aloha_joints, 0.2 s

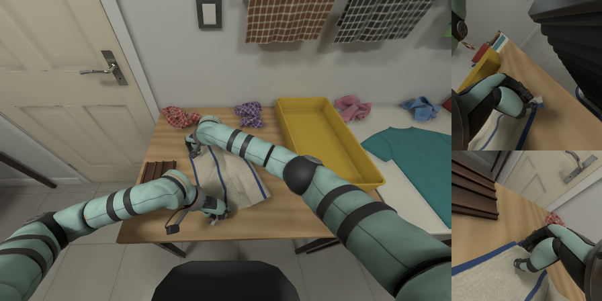R joints 72 6 -58 57 64 -61 31, 570 128 13, 1 0 -100, 69 73 0, 27, tips 12 20 105, 18 60 106, 3 60 106. L joints 39 41 -54 127 79 -79 11, 310 28 12, 0 0 -100, -4 100 0, 5, tips 13 -32 102, 18 -49 104, 3 -52 104. Torso joints 226. Base. Head 0 43. Camera 150 1 543, 62 0 -78, 0 -100 0
[0.681, 0.712, -0.941, 2.215, 1.377, -1.373, 0.190, 0.07, 0.013, -0.032, 0.102, 0.018, -0.049, 0.104, 0.003, -0.052, 0.104, 1.255, 0.112, -1.004, 0.992, 1.111, -1.066, 0.540, 0.34, 0.012, 0.020, 0.105, 0.018, 0.060, 0.106, 0.003, 0.060, 0.106, 0.226, 0.000, 0.000, 0.000, -0.001, 0.750]

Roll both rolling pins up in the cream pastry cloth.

[0.685, 0.715, -0.941, 2.221, 1.380, -1.377, 0.198, 0.00, 0.017, -0.058, 0.089, 0.016, -0.032, 0.096, 0.003, -0.043, 0.101, 1.256, 0.113, -1.003, 0.996, 1.115, -1.074, 0.544, 0.22, 0.013, 0.025, 0.105, 0.018, 0.054, 0.106, 0.003, 0.054, 0.106, 0.226, 0.000, 0.000, 0.000, 0.000, 0.750]
